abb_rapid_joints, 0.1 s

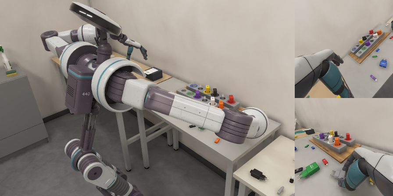R joints 87 65 -96 85 139 -36 -33, 672 -332 20, -26 51 -82, 89 45 0, 16, tips 23 31 153, 23 81 155, 9 55 80. L joints 67 95 -42 131 79 -57 28, 534 397 325, 0 0 -100, -97 26 0, 119, tips 22 14 152, 30 -130 154, 6 -130 154. Torso joints 498. Base. Camera -432 -1093 1008, 49 72 -50, 79 -61 -9
T_ROB_R: MoveAbsJ [86.7,64.9,-96.2,85.1,139.4,-35.6,-33.2], vmax, fine, tool0;
T_ROB_R: g_MoveTo 16.4;
T_ROB_R: Set_thumb [22.9,30.9,153.3];
T_ROB_R: Set_index [23.1,80.5,155.1];
T_ROB_R: Set_middle [9.0,55.0,80.0];
T_ROB_L: MoveAbsJ [66.9,94.9,-42.1,131.4,79.0,-57.5,27.7], vmax, fine, tool0;
T_ROB_L: g_MoveTo 119.0;
T_ROB_L: Set_thumb [21.5,13.6,151.9];
T_ROB_L: Set_index [29.9,-129.6,153.6];
T_ROB_L: Set_middle [5.8,-130.1,154.5];
Set_torso [497.6];
Set_base [0.0,0.0,0.0];

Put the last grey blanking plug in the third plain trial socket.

T_ROB_R: MoveAbsJ [89.3,65.6,-97.8,87.7,136.3,-34.5,-29.9], vmax, fine, tool0;
T_ROB_R: g_MoveTo 1.5;
T_ROB_R: Set_thumb [23.3,49.3,148.8];
T_ROB_R: Set_index [26.1,63.2,149.9];
T_ROB_R: Set_middle [8.9,54.9,79.0];
T_ROB_L: MoveAbsJ [67.0,95.1,-42.1,131.4,79.2,-57.3,27.6], vmax, fine, tool0;
